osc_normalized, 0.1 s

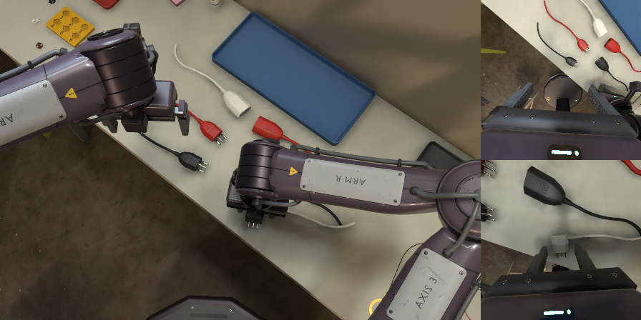R 397 -120 39, 0 0 -100, -15 -99 0, 54. L 483 70 250, 0 0 -100, 0 -100 0, 110. Camera 171 -94 977, 33 1 -94, 4 -100 0

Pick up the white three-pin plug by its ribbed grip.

[0.000, 0.002, -0.043, 0.000, 0.000, 0.000, 0.03, 0.000, 0.000, 0.000, 0.000, 0.000, 0.000, -1.00]
